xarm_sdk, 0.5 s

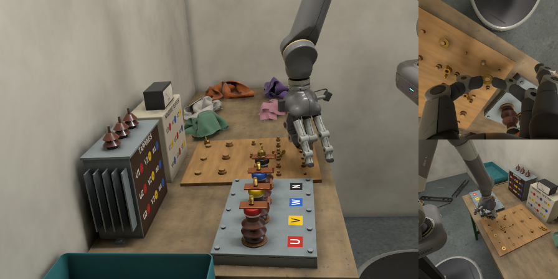R 458 74 84, 0 0 -100, -40 92 0, 15, tips 0 -22 158, 30 104 172, 0 17 160, -30 106 171. Camera 546 1253 573, 14 -93 -35, -99 -11 -10
arm.set_servo_cartesian([458.3, 74.3, 84.3, -179.8, 0.1, -156.4])
arm.set_gripper_position(85)
arm.move_thumb(0.0, -21.8, 158.2)
arm.move_index(30.3, 103.7, 171.8)
arm.move_middle(0.0, 16.7, 160.2)
arm.move_ring(-30.3, 105.7, 171.3)

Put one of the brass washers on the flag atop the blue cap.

arm.set_servo_cartesian([501.4, 151.9, 165.9, -180.3, -0.7, -182.5])
arm.set_gripper_position(3)
arm.move_thumb(0.0, -15.9, 155.1)
arm.move_index(30.3, 95.7, 175.8)
arm.move_middle(0.0, 8.8, 156.1)
arm.move_ring(-30.3, 98.6, 175.0)
